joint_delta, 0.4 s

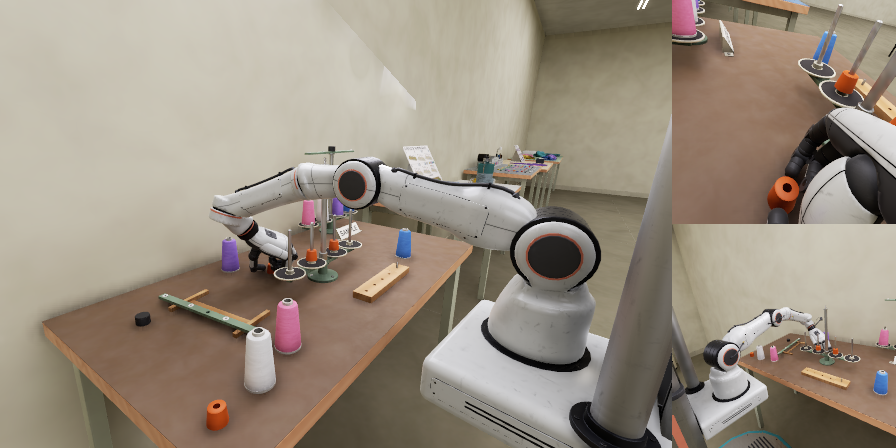R joints -12 72 40 -71 102 116, 817 -18 6, 29 -17 -94, -50 -87 0, 24, tips 24 35 155, 24 98 157, 9 62 105, -14 57 94, -31 56 85. Torso joints 438. Base. Camera -11 640 458, 62 -73 -27, -76 -65 3

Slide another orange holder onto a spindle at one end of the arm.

R500499500500501499490t501506500i502492500m500500500r500501500l500500500 B500500500
